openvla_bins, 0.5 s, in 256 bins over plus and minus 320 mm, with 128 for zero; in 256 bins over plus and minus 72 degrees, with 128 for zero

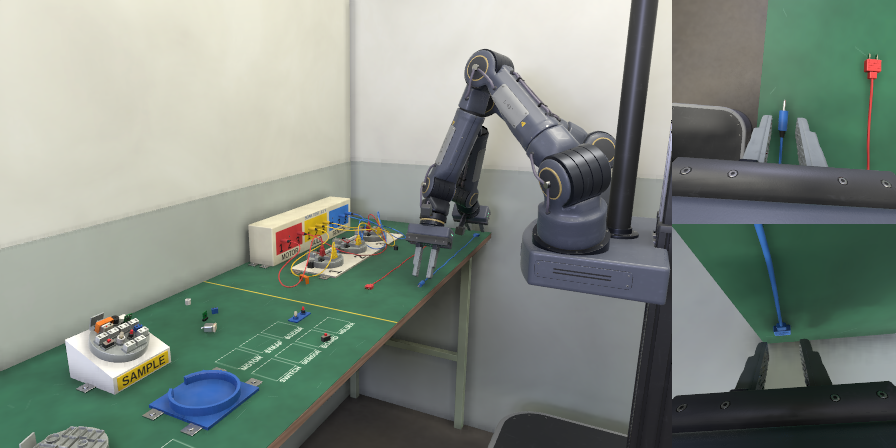R 471 12 1782, 38 46 80, -87 -11 48, 34. L 221 124 1349, -21 96 -17, -87 -11 48, 26. Base. Camera 483, -1 -97 -24

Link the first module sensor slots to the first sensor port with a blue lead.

128 135 129 128 128 128 78 128 134 129 128 128 128 60 128 128 128
